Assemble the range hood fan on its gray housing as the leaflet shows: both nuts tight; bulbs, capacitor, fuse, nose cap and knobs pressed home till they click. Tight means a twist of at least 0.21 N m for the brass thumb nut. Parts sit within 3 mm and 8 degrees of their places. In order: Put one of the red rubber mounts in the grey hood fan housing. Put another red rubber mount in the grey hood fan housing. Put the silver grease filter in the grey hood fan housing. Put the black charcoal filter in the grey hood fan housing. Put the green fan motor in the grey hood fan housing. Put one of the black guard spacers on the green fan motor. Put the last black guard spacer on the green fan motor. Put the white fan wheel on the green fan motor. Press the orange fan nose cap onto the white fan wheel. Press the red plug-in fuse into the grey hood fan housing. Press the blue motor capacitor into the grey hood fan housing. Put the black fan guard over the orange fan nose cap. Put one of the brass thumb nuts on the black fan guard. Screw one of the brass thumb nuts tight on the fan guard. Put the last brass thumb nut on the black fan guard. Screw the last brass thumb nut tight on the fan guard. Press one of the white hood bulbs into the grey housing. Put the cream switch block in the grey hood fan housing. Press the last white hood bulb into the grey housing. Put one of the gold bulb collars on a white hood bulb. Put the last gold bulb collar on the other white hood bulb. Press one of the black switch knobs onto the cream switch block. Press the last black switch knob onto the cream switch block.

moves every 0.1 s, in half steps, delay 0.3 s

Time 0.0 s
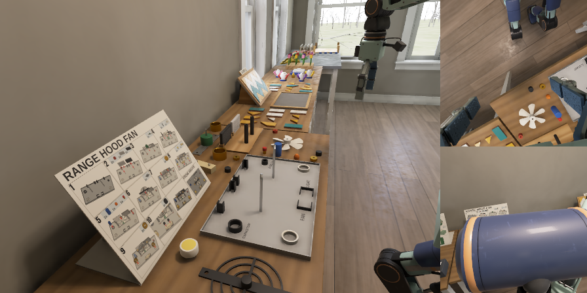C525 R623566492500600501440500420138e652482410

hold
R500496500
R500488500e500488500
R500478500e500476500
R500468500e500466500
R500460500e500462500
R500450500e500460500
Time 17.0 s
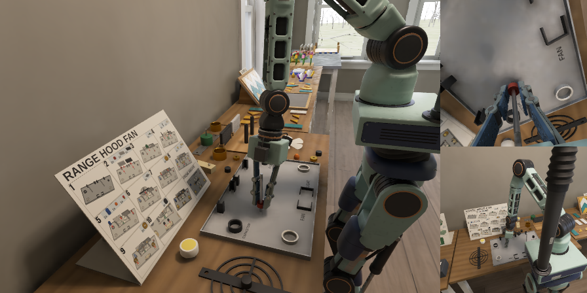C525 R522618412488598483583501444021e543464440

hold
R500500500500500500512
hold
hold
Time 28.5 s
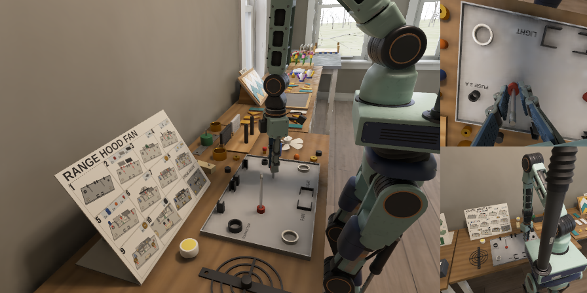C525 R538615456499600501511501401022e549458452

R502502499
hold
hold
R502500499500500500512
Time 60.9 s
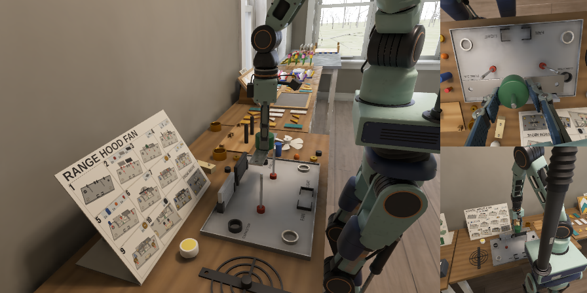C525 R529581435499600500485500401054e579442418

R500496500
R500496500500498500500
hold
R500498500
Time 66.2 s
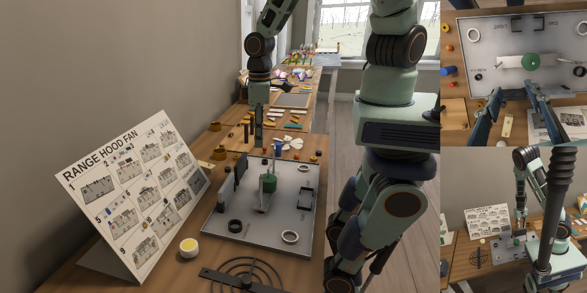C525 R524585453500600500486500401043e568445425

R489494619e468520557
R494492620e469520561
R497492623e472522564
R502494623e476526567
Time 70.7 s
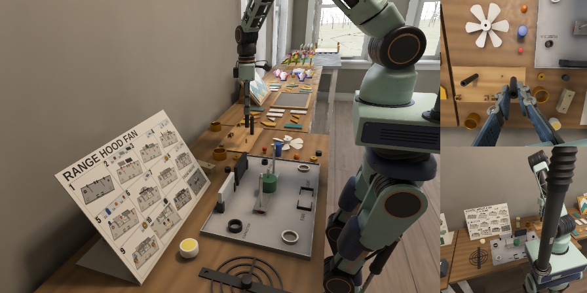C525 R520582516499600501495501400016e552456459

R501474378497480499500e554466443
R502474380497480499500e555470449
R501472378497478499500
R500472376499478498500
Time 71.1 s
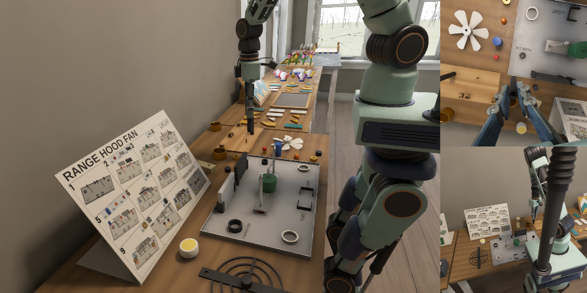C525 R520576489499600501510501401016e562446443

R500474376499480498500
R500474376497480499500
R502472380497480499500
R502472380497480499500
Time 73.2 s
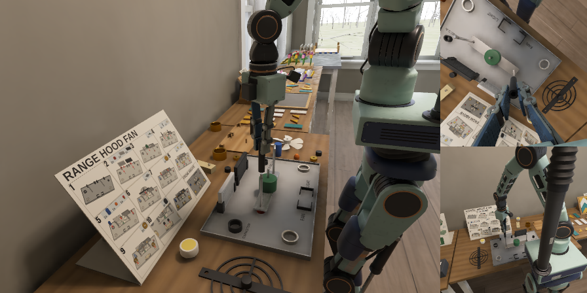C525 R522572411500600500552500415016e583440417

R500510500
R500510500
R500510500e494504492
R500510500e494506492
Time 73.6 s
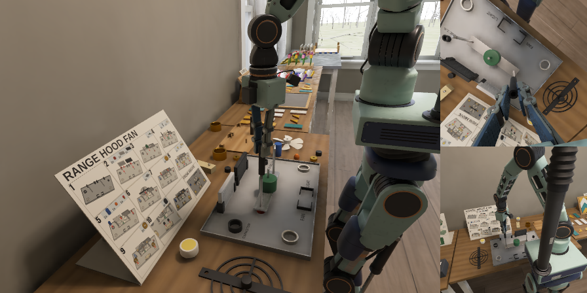C525 R522575411500600500553500415016e582441417

R500510500e495504493
R500510500e494504496
R500510500e492504497
R500510500e494504496
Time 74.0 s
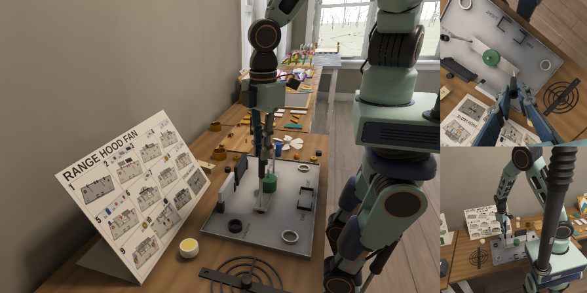C525 R522577411500600500553500415016e581442415

R500510500e495504498
Re497502499
hold
hold
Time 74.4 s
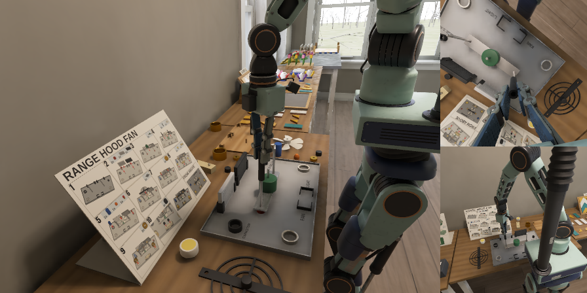C525 R522579411500600500552500415016e579443414

R500518500498498501500
R500540500
R500558500
R500568500
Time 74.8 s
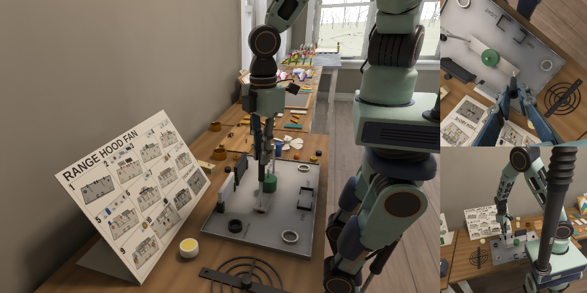C525 R522580411499600500553500415016e579443414

R500568500
R500562500
R500544500
R500526500e482518492
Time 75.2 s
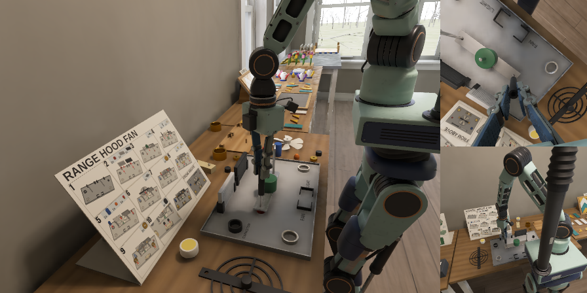C525 R522593411500600500553500415016e571448412

R503514501
hold
R500500500
hold
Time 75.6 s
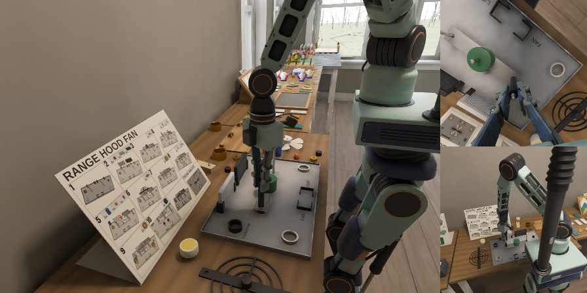C525 R522602411499600499553500415016e563454410

R500500500500502500512
hold
hold
hold
R500496500
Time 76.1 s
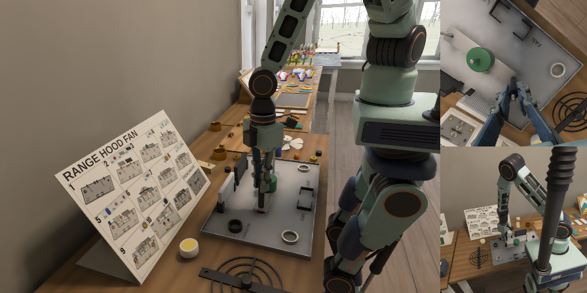C525 R522602411499600499553500415017e563455409

R500472500
R500446500
R502422499
R502412504
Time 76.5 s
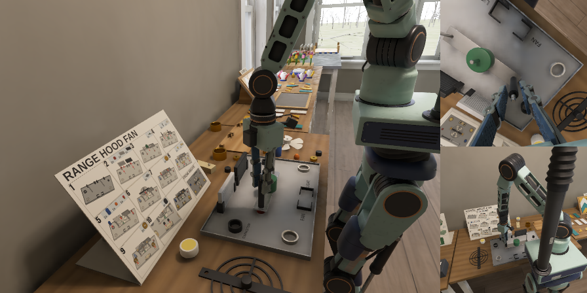C525 R522602411499600499552500415028e563454410

R501424523
R502448547501500497505
R503470579501502497500
R505488606502504499500
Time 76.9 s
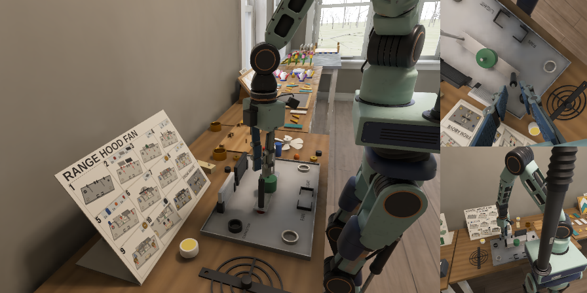C525 R522586411499600499553500415028e575446413

R505498621500504500500e487494542
R506502628500504500500
R507502625502504499500
R508502629502504499500
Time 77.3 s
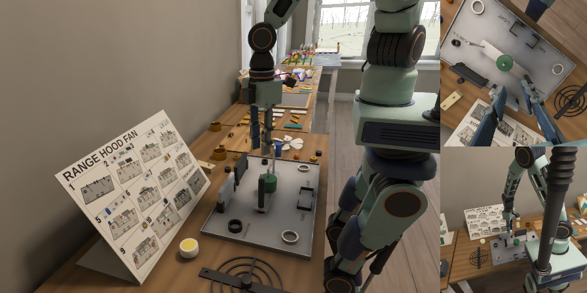C525 R523579427499600499551500414033e578441422

R508502627502504499500
R506502628502506499500
R507502630e469514545
R507502630503504501500
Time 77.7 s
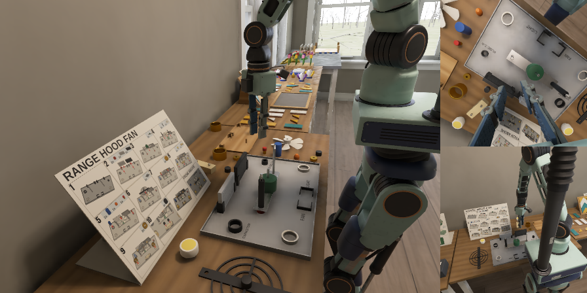C525 R524579455499600499549499413033e574440433

R507502625503506501500
R508502627502506499500
R505502626502504499500
R507502630503504501500e469530561
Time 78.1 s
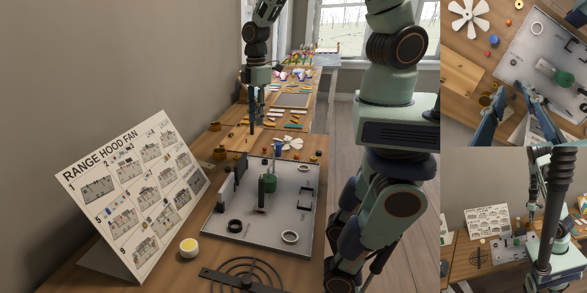C525 R525579483499600499546499411033e567443444

R508502629503504501500
R508502629502504499500
R506502628502506499500
R507502625
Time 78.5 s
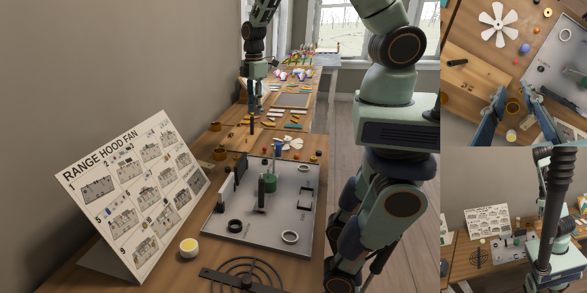C525 R526580511500600499543500410033e561449458

R507510614501504502500e486548569
R506524597501504502500
R502544562
R500558530
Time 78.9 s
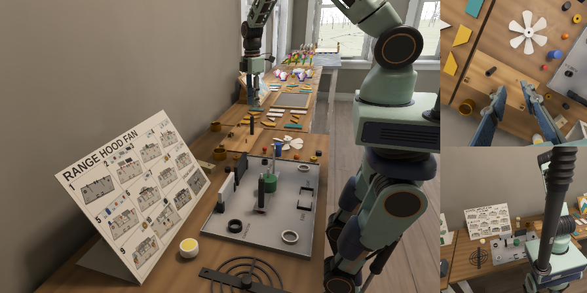C525 R528580539501600500540499408033e556458475

R500558511
R501548502
R501526497
R499508498
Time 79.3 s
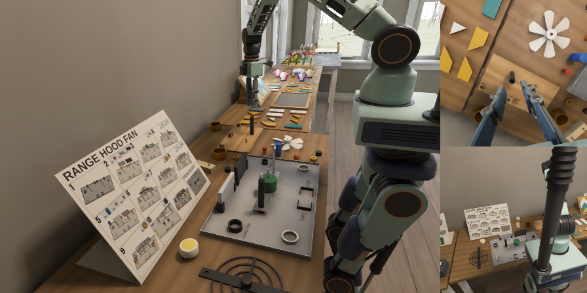C525 R529589554500600499538499408033e553469487

hold
hold
R498514501
R498530501
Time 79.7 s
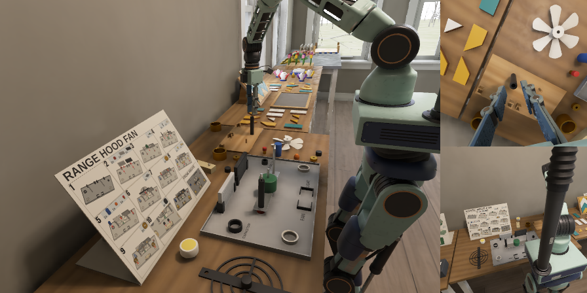C525 R529595554500600500538500408033e552472489

R498542501
R500544500503502501500
R502538499e489520505
R502526499500500500500
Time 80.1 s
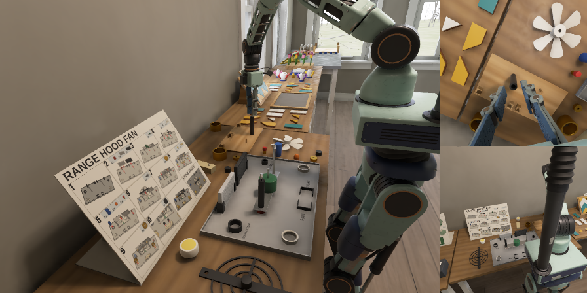C525 R528598554500600500538500408033e551474490

R500512500
R500504500
R500500500
R500500500500500500474
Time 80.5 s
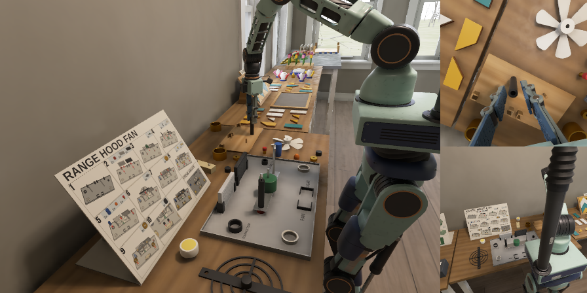C525 R528606554500600501537501407033e549478491

hold
hold
hold
hold
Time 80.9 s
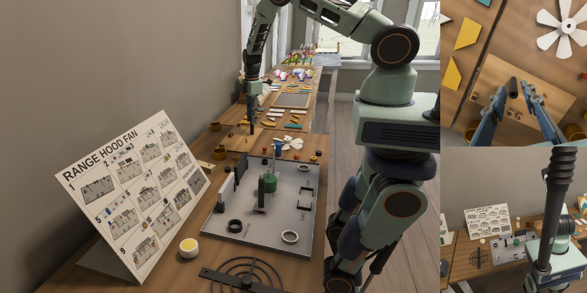C525 R528607554500600501538501407031e549479491

hold
hold
hold
R500474500
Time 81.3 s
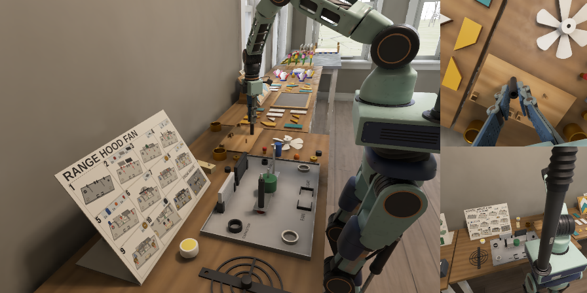C525 R528607554500600501538501407017e549479492

R500448500
R499426498
R500416494
R503424475500498500500
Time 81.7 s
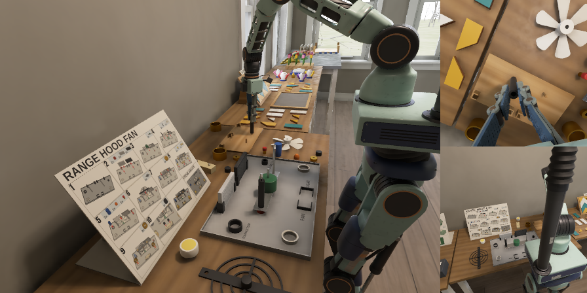C525 R528603554499600501538501407017e549477491

R506440452500494500500e514448451
R506454422499492498500
R507462397499490498500
R509466388499488498500
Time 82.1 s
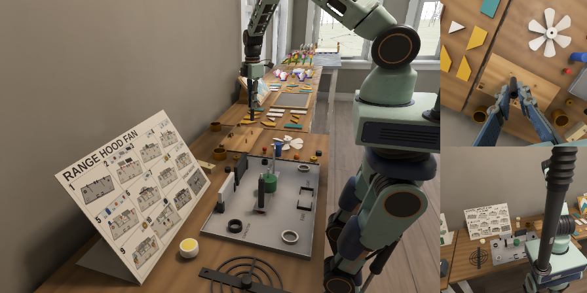C525 R529587551499600501539502408017e554466485

R512468384497488499500
R510468383497488499500
R510468383497488499500e548452428
R510468383499488498500
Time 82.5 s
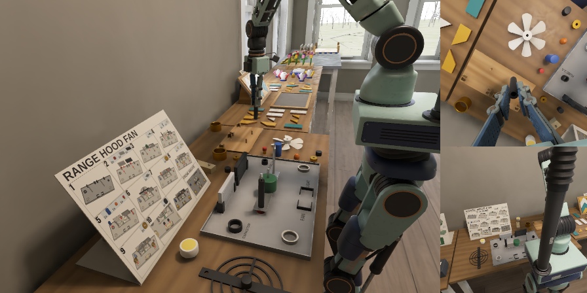C525 R531578529499600502546502411017e559453469

R510470385499488498500
R510470385497488499500
R510468383497488499500
R510468385497488499500
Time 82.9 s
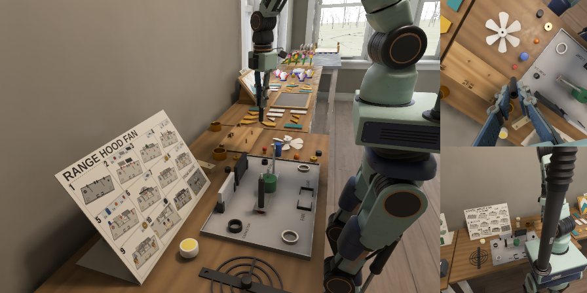C525 R533571503499600502554502416017e571442454

R510468385497488499500
R509470392497488499500
R507476404499490498500
R505488424499492498500
